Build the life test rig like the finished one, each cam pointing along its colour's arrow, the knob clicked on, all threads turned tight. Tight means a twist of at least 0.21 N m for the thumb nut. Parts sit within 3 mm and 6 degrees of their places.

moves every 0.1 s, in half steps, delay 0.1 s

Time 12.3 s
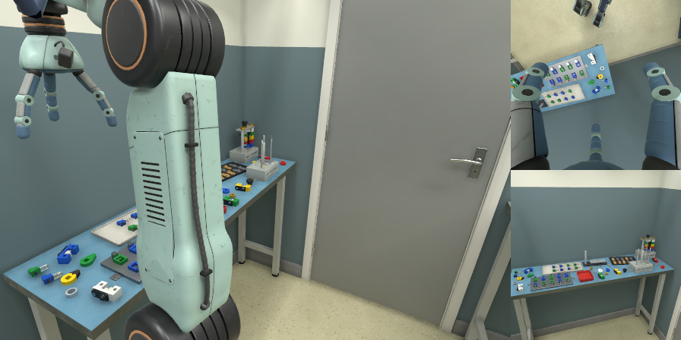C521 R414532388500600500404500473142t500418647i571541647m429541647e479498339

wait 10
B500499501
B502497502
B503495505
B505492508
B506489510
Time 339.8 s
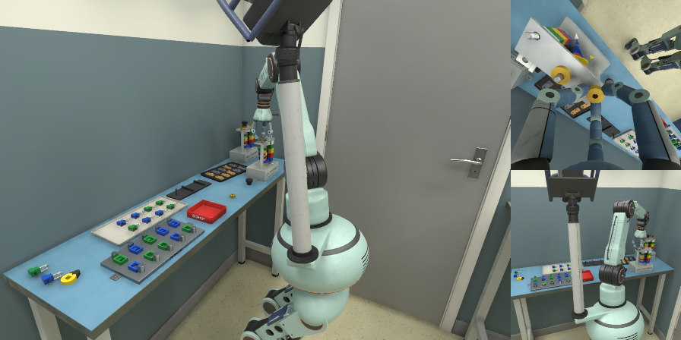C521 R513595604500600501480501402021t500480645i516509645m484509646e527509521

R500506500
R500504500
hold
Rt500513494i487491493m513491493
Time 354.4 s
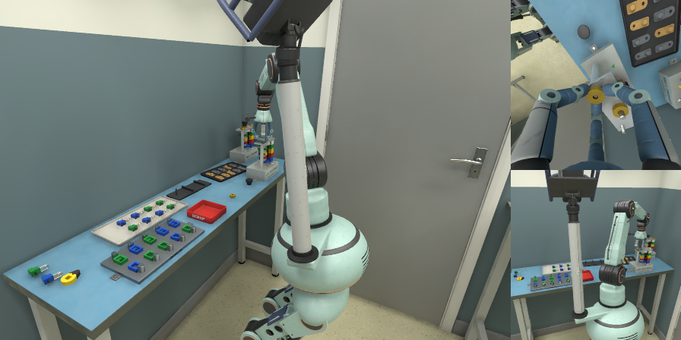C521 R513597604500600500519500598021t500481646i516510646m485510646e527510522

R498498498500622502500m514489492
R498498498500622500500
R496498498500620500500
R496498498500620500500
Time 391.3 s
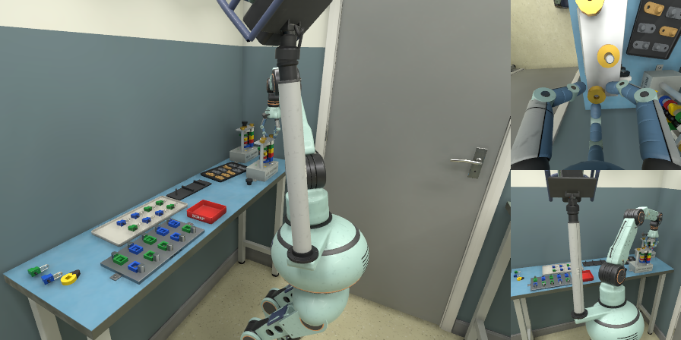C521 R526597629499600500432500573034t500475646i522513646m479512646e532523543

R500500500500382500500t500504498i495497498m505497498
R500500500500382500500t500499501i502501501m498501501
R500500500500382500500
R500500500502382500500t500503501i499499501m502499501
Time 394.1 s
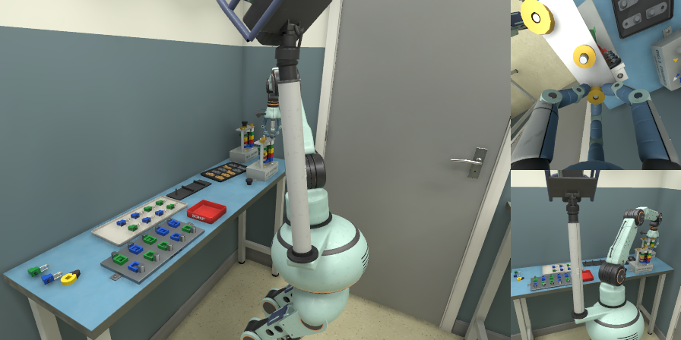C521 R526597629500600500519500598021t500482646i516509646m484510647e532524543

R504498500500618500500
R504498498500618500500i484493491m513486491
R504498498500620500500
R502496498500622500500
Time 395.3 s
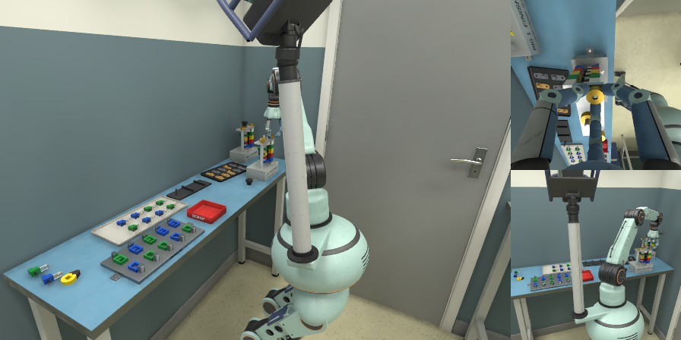C521 R526597629499600500533501406024t500480647i517509646m482510647e532523543

Rt500491499i508505500m492504499
Ri506504501m494504500
Rt500496500m496503500
R500500500500488500500m499501500
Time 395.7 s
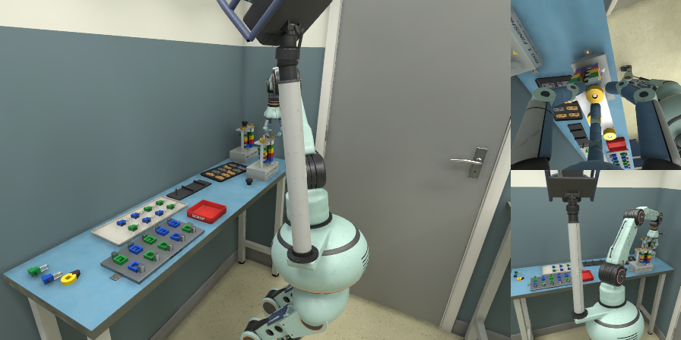C521 R526597629499600500529501404040t500471646i524514646m475514647e532523543

R500502500500446500500
R500504500500404498500
R500502500500384498500
R500500500500382500500
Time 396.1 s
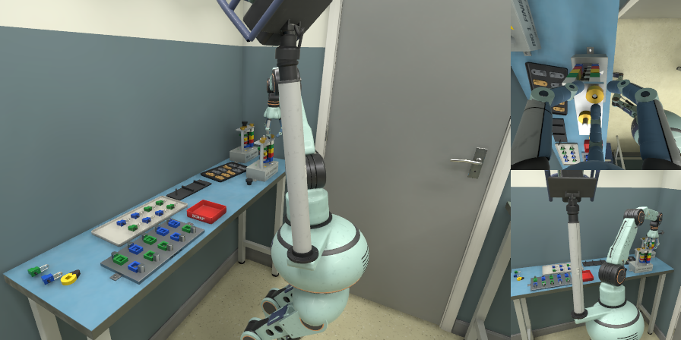C521 R526597629500600500570500429041t500471647i524514647m475514647e532523543

R500500500500378500500
R500500500500382500500
R500500500500380500500
R500500500500380500500
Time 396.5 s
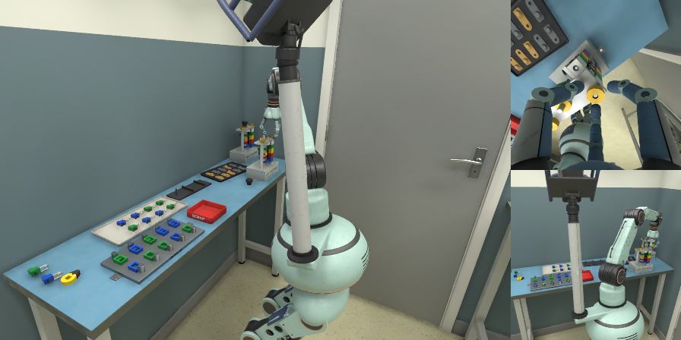C521 R526597629500600500600500510041t500471647i524514647m475514646e532523543

R500500500500378500500
R500500500500380500500
R500500500500380500500
R500500500500380500500
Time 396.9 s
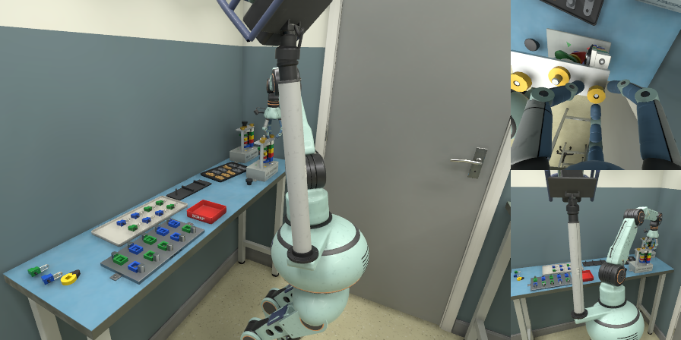C521 R526597629500600500554500584041t500471647i524514647m475514646e532523543

R500500500500382500500
R500500500500382498500t500502500i499499500m501500500
R500500500500380498500t500505498i494497498m505497498
R500500500500380500500t500504500i497498500m503498500
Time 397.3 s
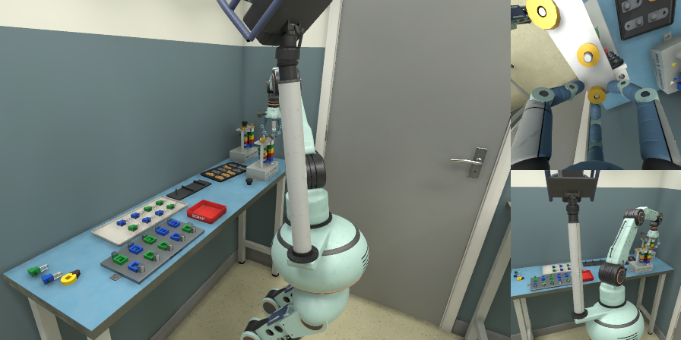C521 R526597629500600500469500595040t500472647i524514647m476514646e532523543

R500500500500380500500t500505499i494496498m506497498
R500500500500378500500t500498501i501500501m499501501
R500500500500380500500t500504499i494497498m506497498
R500500500500378500500t500499500i502501501m499501501
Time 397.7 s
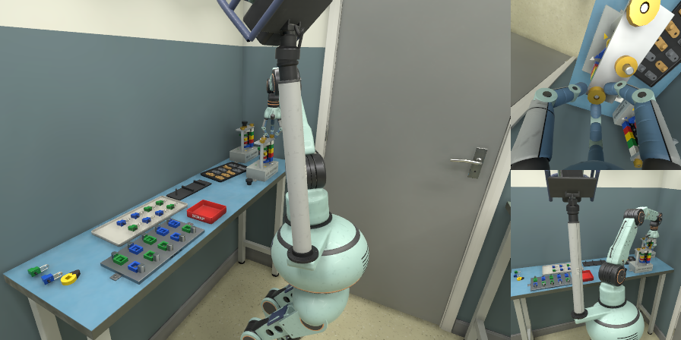C521 R526597629499600500406499535031t500476646i520511646m480512646e532523543

R500500500500380500500
R500500500500382498500t500503501i498499501
R500500500500382500500
R500500500500378500500
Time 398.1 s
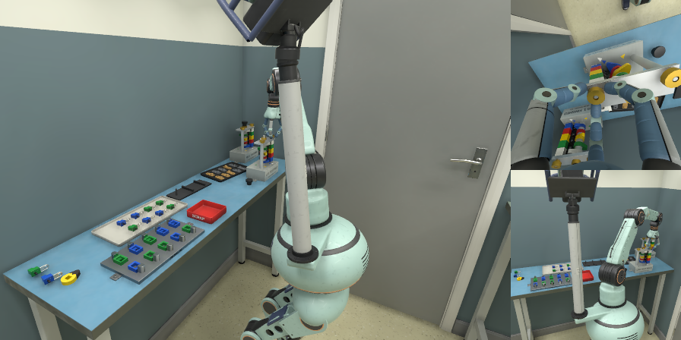C521 R526597629500600500414500449030t500478646i519511647m479512646e532524543

R500500500502380500500t500503500i496498500
R500500500502392500500t500503498i496498498m504497498
R500500500500436500500t500508496i490494495m510494496
Rt500513494i485491491m516491493
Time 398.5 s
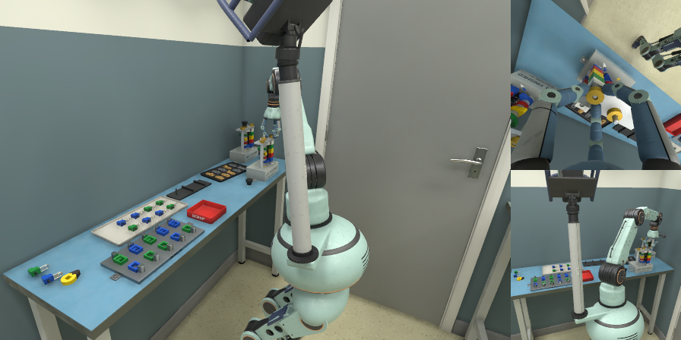C521 R526597629500600500478500403024t500480647i515510646m481511646e532523543

Ri487491492
R498498500500512500500t500510496i489493494m511493495
R498498500500554500500t500511495i487493493m512492494
R498498500500596500500
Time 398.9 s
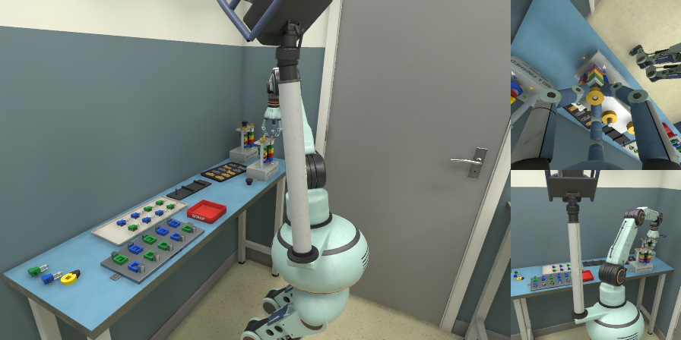C521 R526597629500600500474500404021t500481646i515508645m483511645e532523543

R498498500500618500500m511491494
R498498500500622500500
R500498500500622500500
R500498502500618500500
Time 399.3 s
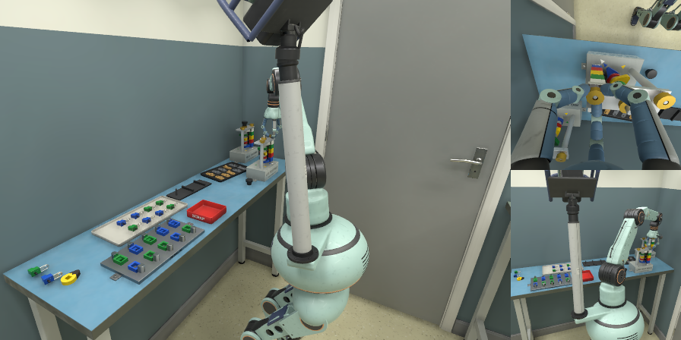C521 R526597628500600500410500456021t500481646i515508645m483511645e532523543

R500498502500622500500
R500498502500622500500m510490494
R502498502500620500500
R502498502500620500500
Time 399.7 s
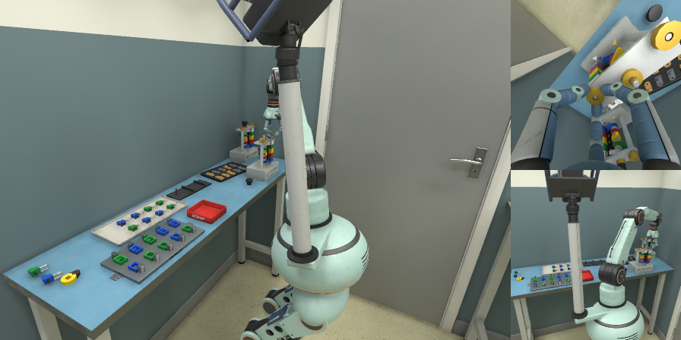C521 R526597628500600500410500543021t500482646i515508646m483511645e532523543

R504498502500620500500
R504498502500618500500
R504498500500618500500
R504498500500618500500i485495493m510489494
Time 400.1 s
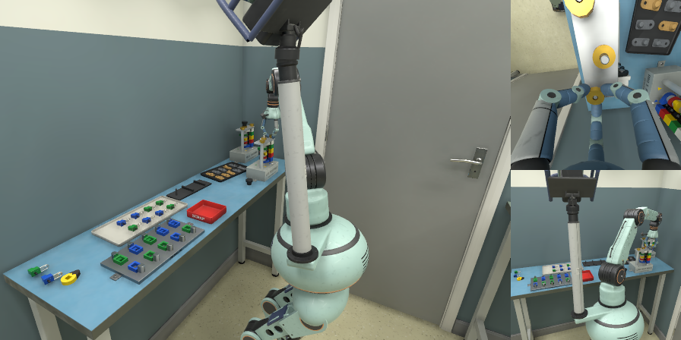C521 R525597629500600500477500597021t500482646i515508646m483511645e532523543

R504498500500620500500
R506498498500622500500
R506498498500622500500
R504498498500620500500
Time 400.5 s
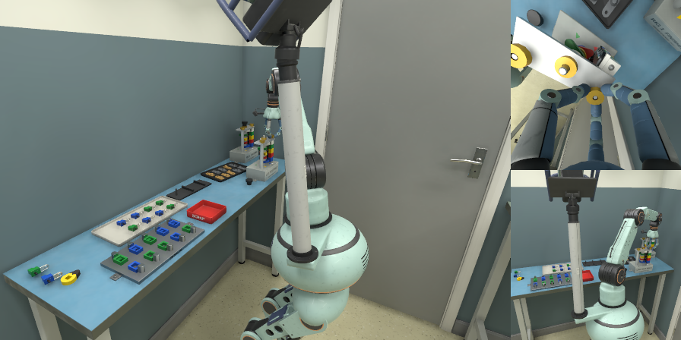C521 R526597629500600500561500580021t500482646i515508646m483511645e532523543

R504498498500622500500
R504498496500618500500
R504498496500620500500
R502498496498620500500
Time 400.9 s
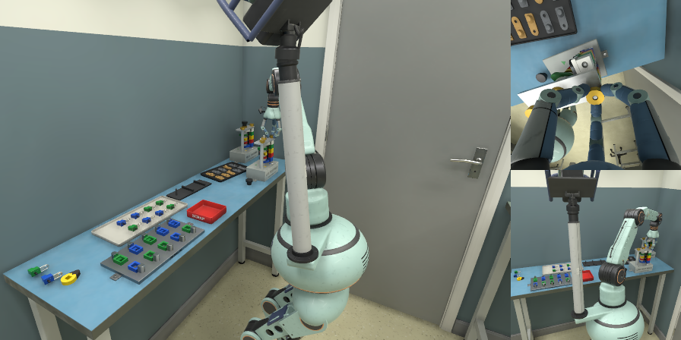C521 R526598629500600501600500502021t500481646i515508646m483510645e532523543

R502498496498620500500
R502498496500618500500t500508497i490496495m507492496
R500498496500620500500t500502499i497499499m502498499
R500498496500610500500t500499500i501501500m499501500
